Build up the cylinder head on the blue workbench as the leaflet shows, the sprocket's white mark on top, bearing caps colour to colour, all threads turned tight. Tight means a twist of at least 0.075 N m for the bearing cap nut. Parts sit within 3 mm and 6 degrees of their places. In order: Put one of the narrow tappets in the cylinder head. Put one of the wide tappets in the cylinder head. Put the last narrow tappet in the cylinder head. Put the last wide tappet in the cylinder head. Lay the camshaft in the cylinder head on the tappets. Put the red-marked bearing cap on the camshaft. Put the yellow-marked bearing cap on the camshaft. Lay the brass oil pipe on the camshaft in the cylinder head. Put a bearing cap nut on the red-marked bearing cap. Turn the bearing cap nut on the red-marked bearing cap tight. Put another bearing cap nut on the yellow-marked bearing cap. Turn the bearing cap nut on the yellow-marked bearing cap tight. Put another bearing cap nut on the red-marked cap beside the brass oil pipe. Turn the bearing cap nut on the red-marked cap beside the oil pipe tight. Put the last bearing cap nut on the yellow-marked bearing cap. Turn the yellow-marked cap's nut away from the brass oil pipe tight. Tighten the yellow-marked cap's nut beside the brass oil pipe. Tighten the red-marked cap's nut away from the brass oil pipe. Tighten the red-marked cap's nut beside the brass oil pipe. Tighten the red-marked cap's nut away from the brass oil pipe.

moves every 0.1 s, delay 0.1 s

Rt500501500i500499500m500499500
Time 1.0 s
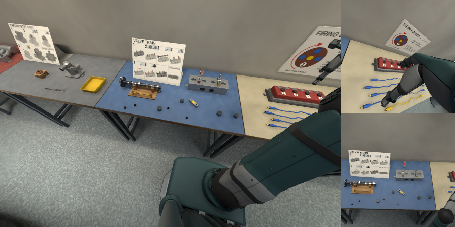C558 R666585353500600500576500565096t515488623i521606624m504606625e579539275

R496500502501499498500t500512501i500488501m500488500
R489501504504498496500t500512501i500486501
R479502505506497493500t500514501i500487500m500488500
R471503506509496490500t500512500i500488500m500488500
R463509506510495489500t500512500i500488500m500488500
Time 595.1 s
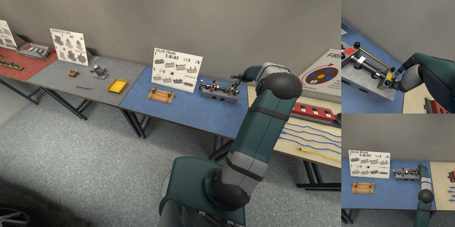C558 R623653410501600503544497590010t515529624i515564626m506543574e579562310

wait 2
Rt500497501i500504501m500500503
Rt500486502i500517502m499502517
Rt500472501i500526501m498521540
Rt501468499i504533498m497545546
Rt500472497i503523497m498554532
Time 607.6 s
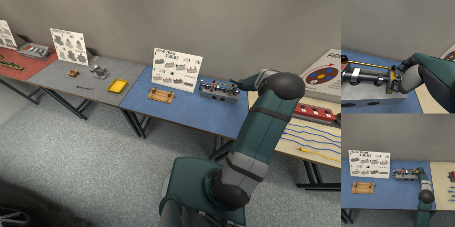C558 R622659411489595528568487572029t515525625i521568625m504569625e579562309

R499500502490488493500
R498501502491488493500
R498502501492489493500
R499503501493490494500
R499504500496493496500
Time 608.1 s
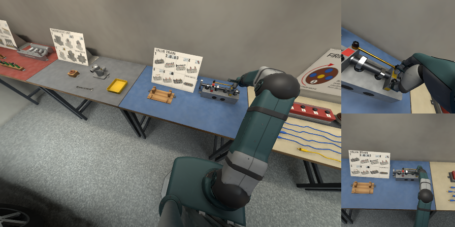C558 R621660411498600509550493586027t515526625i521568625m504568625e579564311

R499504500498496497500
R500504500
R500504500
hold
hold
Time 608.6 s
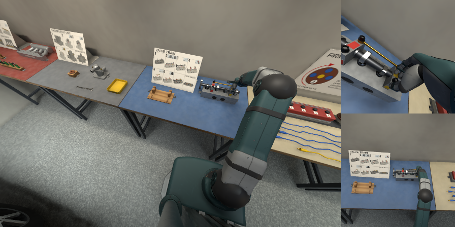C558 R621662411502600505543495590027t515526625i521568625m504568625e579565312

R500500500500500500500
hold
Rt501506500m500494500
Rt502517498m500488497
Rt502518498m500488497
Rm500488496
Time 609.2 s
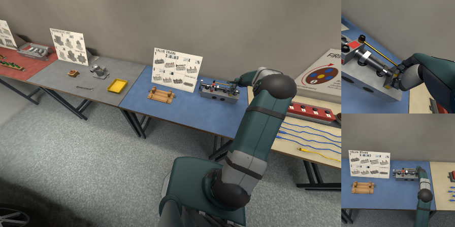C558 R621663411502600505543495590013t516535624i521568625m504560624e579565312

Rt501516496m501488496
Rt501522493m501488495
Rt501525490
R500500501t500526489
Rt499527489
Rt498527488
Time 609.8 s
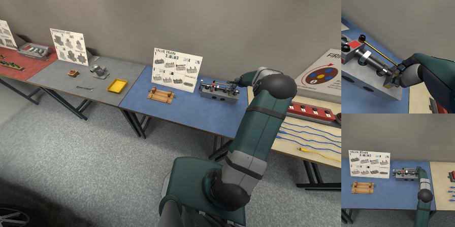C558 R621662410502600505543495590008t518540625i521568625m504558625e579565313

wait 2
R501500502501503502500
R501500502503506504500
R502500502504508505500
R502500501504508506500
R502501501503508506500
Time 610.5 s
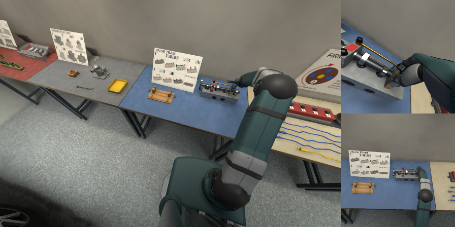C558 R621662410497600508549495587006t519542624i521568625m504558625e580565312

R503501501503507505500
Rt491495500
R499500498501502501500t495484506
Rt496486505
hold
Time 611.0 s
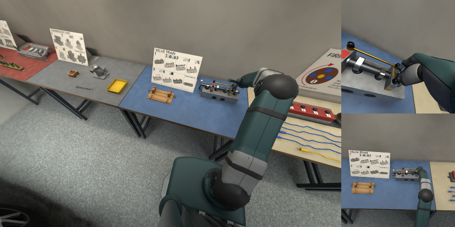C558 R622662411492599513558494581000t516555618i521568626m504553623e580565312

Rt496488505
Rt496490504
R499499499500500500500t495487505
Rt494478507
R499500499t495485505
Rt496491503
Rt495487504
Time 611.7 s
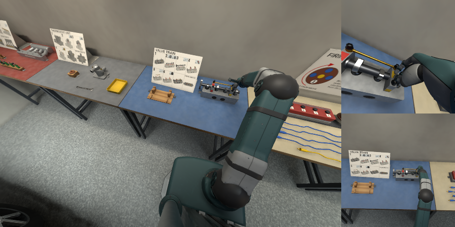C558 R622661412492599513558494581000t516551620i521568626m504551622e580565312

R498501498t499476505i500499500m500512503
R498498498t500476504i501500500m500511502
R498496497500501501500t499473504i500501500
R498499497503503502500t499476503i500501500m500510502
R499499498506505502500t499488501m500507501
R499499498507506502500t500499501
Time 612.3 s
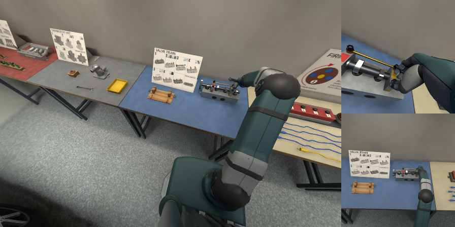C558 R622660411492599515560493580025t515525624i521568626m504563624e580564311

R499500497507506502500t500504500
R499501497507505502500
R499501497507505503500t500503500
R498501497507506503500
R499502498507505503500t500501500
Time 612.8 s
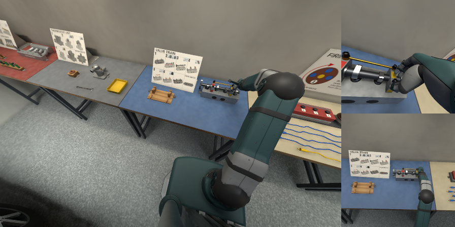C558 R621660410490595528568486572028t515525624i521568626m504568625e579561309

R499504498505504502500
R500505499503502501500
R500505499502501500500
R500505500
hold
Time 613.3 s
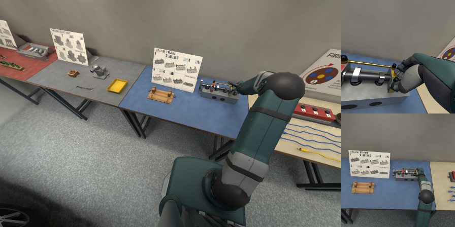C558 R621662410489592537572482567027t515526625i521568626m504568625e579561309

R500502500
hold
hold
hold
Rt501511500m500501500
Rt501515499m500492501
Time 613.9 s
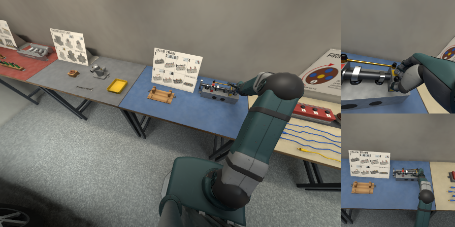C558 R621663410489592537572482567027t515526625i521568626m504568625e579562310

Rt501515499m500490500
Rt501513498
Rt501516496
Rt502521493
Rt501520493
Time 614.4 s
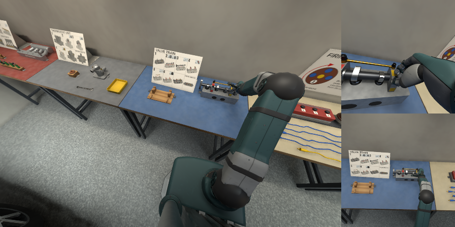C558 R621662409489592537572482567013t516538625i521568626m504563626e580562310

Rt500519493
Rt499517494
Rt498512495
Rt497509496
Rt495506497
Rt499503498m500497499
R500502502t499502499m500499500
R500501502t501500500i500501500m500502500
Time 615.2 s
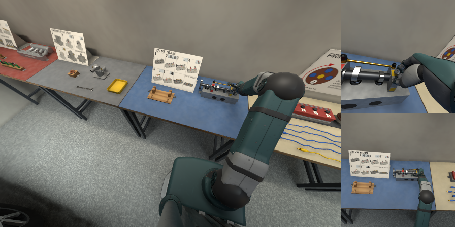C558 R621662409489592537572482567010t516540624i521568626m504562626e580562309

R502500504t500498500i500504500m500504500
R504498506t500496500i500506500m500506500
Rt500486500i500506500m500506500
Rt500486499i500501500m500503500
Rt499487499i500495500
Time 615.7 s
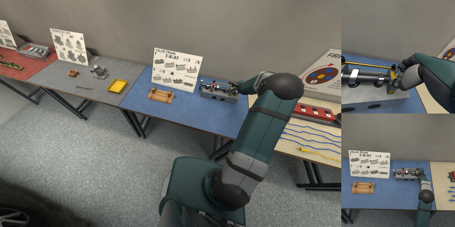C558 R622662411489592537572482567026t516530625i521575626m504569626e580562310

Rt499494500i500493500m500499500
Rt500501500
Rt500504501
Rt500504500
R499501499
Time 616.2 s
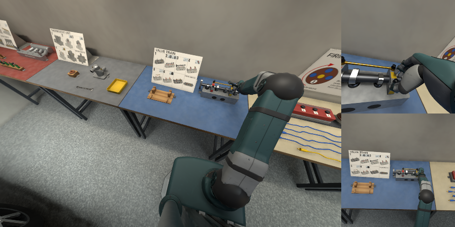C558 R622662411489592537572482567029t515524625i521568626m504568626e580562310

R498502498
hold
hold
hold
Rt501514500m500490500
Rt501516499m500488497
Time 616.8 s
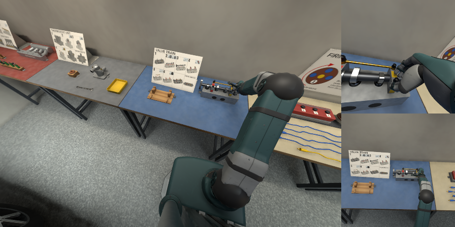C558 R621662410489592537572482567026t515526624i521568626m504568626e580562310

Rt502517498m500487496
Rt502518496m501486493
Rt503525492m501486492
Rt503526491m501486492
Rt502527490
Rt502528489
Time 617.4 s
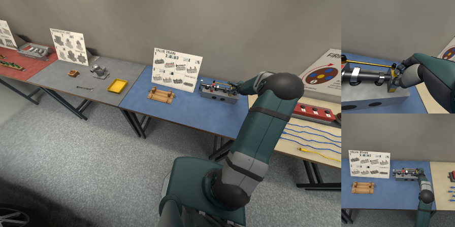C558 R621662410488592537572483567012t516536626i521568626m503558624e580562310

Rt502529488
Rt502530487
Rt501531485
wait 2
Rt501531485
R502499502t501531485
hold
Rt502531485
R502498502
hold
Rt504530485
hold
Rt505526488m502486493
Rt502511496m501494497
Rt500499500i500501500m499500500
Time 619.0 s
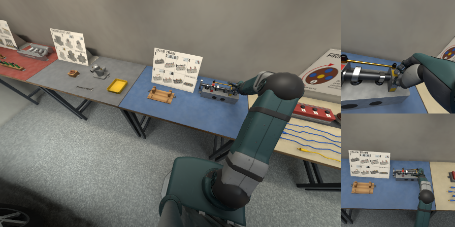C558 R621662410488592536572483567011t513538625i521568626m504560624e579562310

Rt499497500i500503500m499503500
Rt500496500i500505500m499505500
R501495500t501488499i500506500m500509500
R501490500t502488499i500501500m501505501
R501488501t502493500i500496500
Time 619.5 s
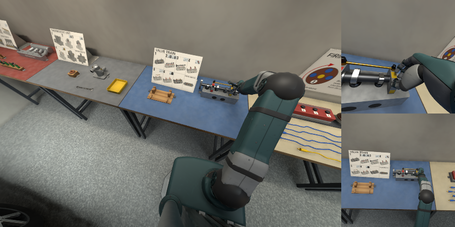C558 R621660410489592537572482567026t513529625i521573626m503567625e579562309

R501490502498499500500t501499500
R501493505496497498500t501501500i500496500
R501496508494495497500
R502499511492493496500
R503500513490492495500
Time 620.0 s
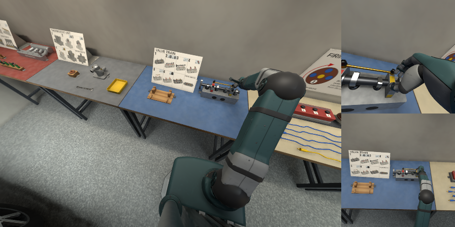C558 R622656413490595530568485571027t515525624i521568626m504568625e579561309

R503500513490491495500
R503500513490491496500
R503499513491491496500
R503499513491490496500
R503500513491490496500
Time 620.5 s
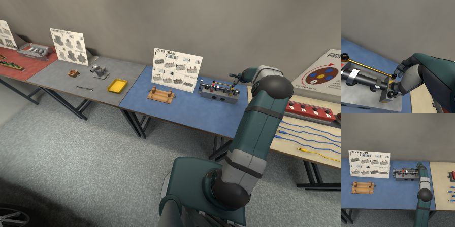C558 R624657419494599511554494584027t515525624i521568626m504568625e580568314

R503500513491490496500
R502503510493493497500
R501508506496496499500
R500509502499498499500
R500507501
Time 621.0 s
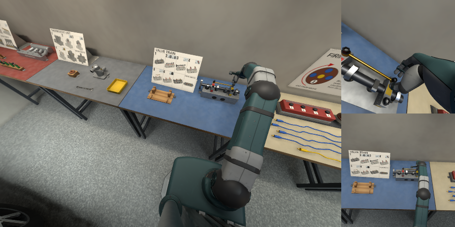C558 R625659423498600498543502590027t515525624i521568626m504568625e582578320

R500505500500500500500
R500503500
hold
hold
hold
R500500500t501511500m500492501
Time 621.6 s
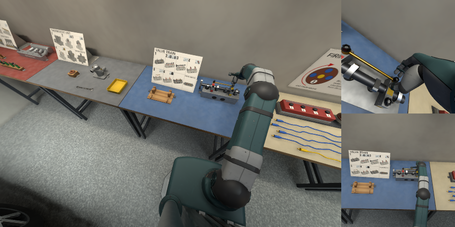C558 R625661423498600499543502590027t515525624i521568626m504568625e582579320

Rt502516499m500488497
Rt502516498m500487496
Rt501511498m501487494
Rt501514497m501487494
Rt500520494m501487493
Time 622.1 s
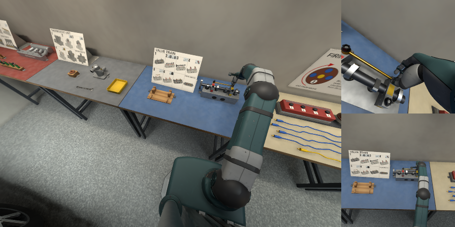C558 R625661423498600499543502590010t517538624i521568626m504559624e582579320

Rt499522493
Rt498524490
Rt495521490
Rt491516492
Rt489485504
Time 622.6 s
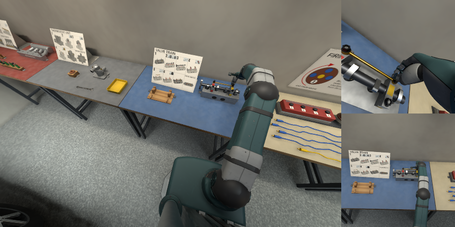C558 R625661423499600499543502590000t520557619i521568626m504557624e582579320

Rt494485505
R498498498t499471507i500496499m500509502
R498494497t500464507i500506500m499522503
R498489496t500458507
R499490496t499456504i500507500m500511501
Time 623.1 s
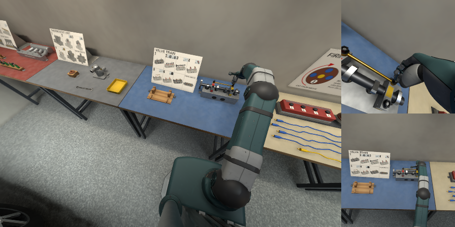C558 R625659424499600499543501591003t517547619i521567625m504564625e582579320

R501488500t499484501
R500491501t499501500m500499500
Rt499509500
R500499500
hold
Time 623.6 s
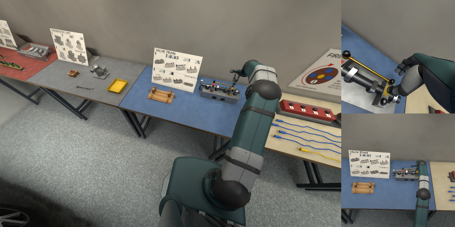C558 R625655423498600499543502590044t515516625i521574625m504575626e582577319

hold
Rt500501500
Rt500500501i500502500m500499499
Rt500493501i499509502m500490495
Rt500482501i497518501m501478480
Rt500475499i495525499m502472461
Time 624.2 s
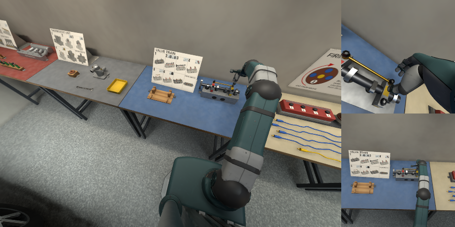C558 R625655423498600499543502590044t515515625i521580627m504568622e582577319

Rt500477498i495522497m502481457
Rt500485497m501493473
Rm500499489
Rm500500496
hold
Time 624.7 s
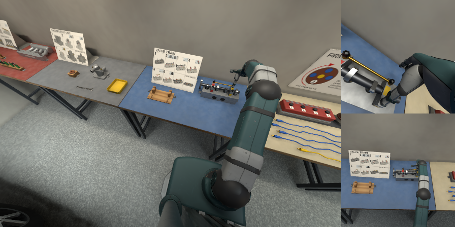C558 R625655423498600499543502590071t515488623i515604624m506544576e582577319

Rt500514501i500489501
R501501500t500517501i500487501
Rt500515501i500487500
R501501499501500499500t500513500i500489500
R501501499t500514500i500488500
Rt500513500i500488500
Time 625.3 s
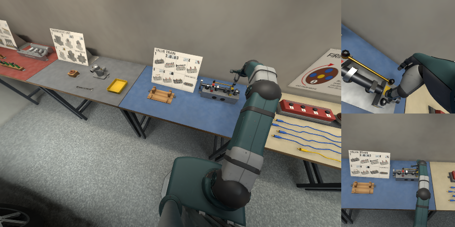C558 R625655423499600499543501590045t515506624i515588625m506544574e582577319

R501501500t500511500i500488500
R501501500t500509500i500488500
Rt500508500i500489500
R500501499501500499500t500507500i500494500
R501502499t500503500i500496500
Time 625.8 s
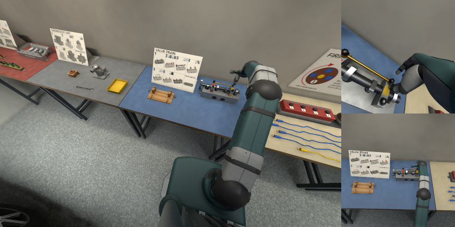C558 R626656423499600499543501590018t515523624i515569626m506544574e582577319

Ri500499500
R501501500t500503499i500494499
R501501500t500502500i500499500
hold
R500501499501500499500
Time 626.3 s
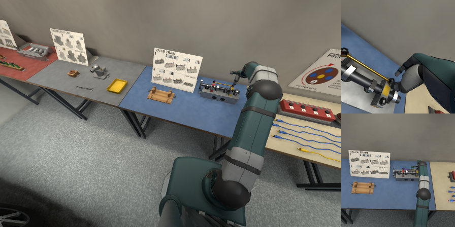C558 R626656423500600500542500591010t515528624i516563625m506544574e582576319

R500501499
R501501500
R501502500
R501505500
R500506500
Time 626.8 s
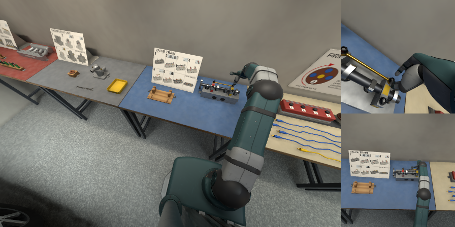C558 R626657423501600501542499591011t515528624i516565626m506544574e582576318

R500506500
R500505500
R500504500
R500503500
R500502500
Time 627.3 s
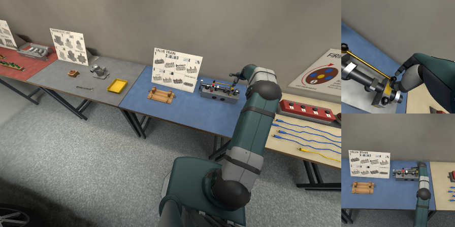C558 R626660423501600501542499591011t515528624i516565626m506544574e582577319

R500501500
hold
hold
Rt500505500i500494500
hold
Rt500505500i500494500
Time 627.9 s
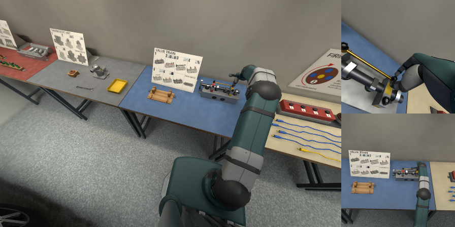C558 R626660423501600501542499591007t515531624i516562626m506544574e582578319

Rt500505500i501494500
Rt500502500i500499500
Rt500504499i501494498
Rt501508497i502490496m500500497
Rt501511496i502486495
Rt501511496m500500497
R500500499t501512497m500500497
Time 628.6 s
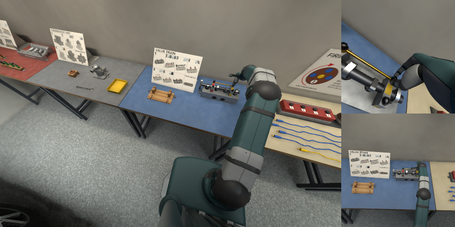C558 R626661423501600501542499591001t515534624i516558626m506544572e582578319

Rm500500497
Rm500500497
hold
Rt502511496m500500497
hold
hold
Rm500500497
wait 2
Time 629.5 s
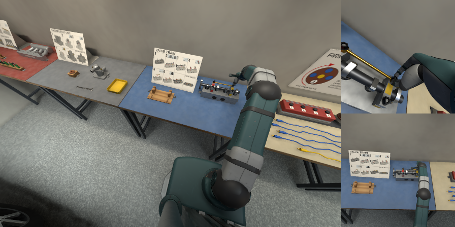C558 R626661423501600501542498591001t515535624i516558626m506544565e582578319

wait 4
Rt501508497i501492497m500500501
Rt500497500i500503500m500500502
Rt499495500i501505500m500500503
Rt495497500i504503500m500500503
Rt491500500i508499500
Rt490504500i510496500m500500502
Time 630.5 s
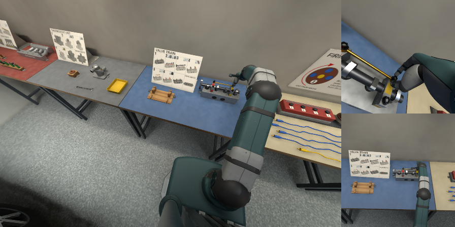C558 R626661423501600501542499591007t513531624i517562626m506544566e582578319

Rt492506500i507494500
Rt499508500i502493499m500500502
Rt506510499i497490498
Rt510512498i494488496
Rt511507499i495491497
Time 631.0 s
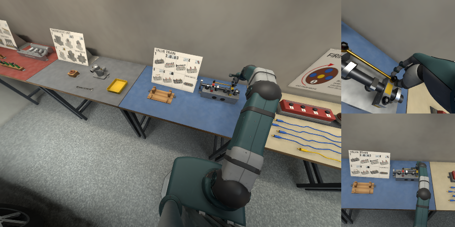C558 R626661423501600501542499591000t505539624i526555625m506544569e582578319

R500500500
Rt512507499m500500501
Rt512508498i496491496
Rt512509497i496490496
Rt513509496i496489495
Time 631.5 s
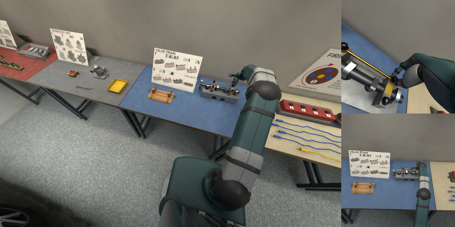C558 R626661423501600501542498591000t506539624i523556626m506544570e582578319

Rt512510496i497488495
hold
Ri500488496
Rt508497501i499501500
Rt508494501i499504500
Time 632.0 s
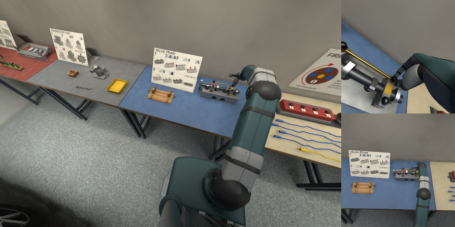C558 R626661423501600501542498591000t508538623i516557626m506544570e582578319

Rt508493501i499505500
Rt500496500i502503500
Rt493499500i506500500
Rt489504500i510497500
Rt490506500i510495500
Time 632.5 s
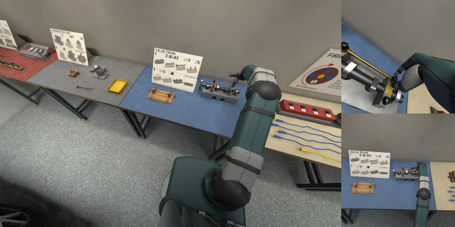C558 R626661423501600501542499591008t513530624i518562626m506544570e582578319

R501500500t495507499i505494499
Rt503509499i499491498
R500500500t509512498i495488496
Rt510511498i494488496
Rt510507499i495491497
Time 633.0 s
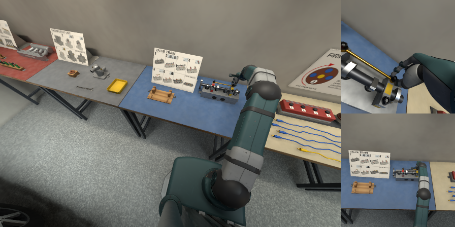C558 R626661423501600501542499591000t505539624i526554625m506544570e582578319

Rt511506499i496492497
R500500499t512507498
Ri497490496
Rt512508497i497489495
Ri497489495
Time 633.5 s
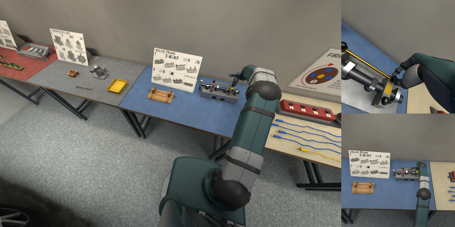C558 R626661423501600502542498591000t507540623i522556626m506544570e582578319

Rt512509497i497488496
hold
Rt512509497i500488496
Rt508493501i499503499
Rt508490501i499505499
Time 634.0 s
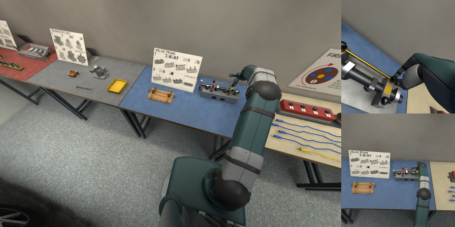C558 R627661423501600502542498591000t508540623i516557626m506544570e582578319

Rt506491502i500505500
Rt498497500i504502500
R501500500500500500500t491502500i509498500
R502500499t489505500i511495500
Rt492506500i507494500
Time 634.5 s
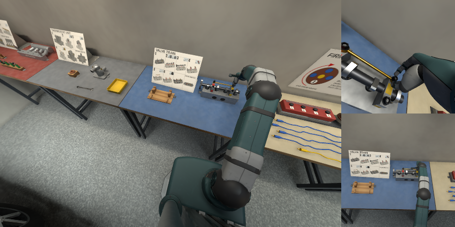C558 R626661423501600501542498591007t510531624i520562626m506544570e582578319

Rt500508500i501493499
Rt507511499i496489497
Rt510512498i494487496
R500500500t510507499i495491497
R499500500t511506499
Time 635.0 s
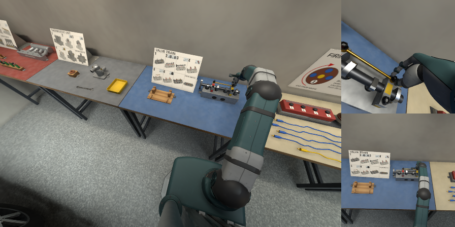C558 R627661423501600501542498591000t506540624i525555626m506544570e582578319

Rt511506498
Rt512508498i497490496
Rt511508497i496489495
Rt511508497
Rt511509496i497488495
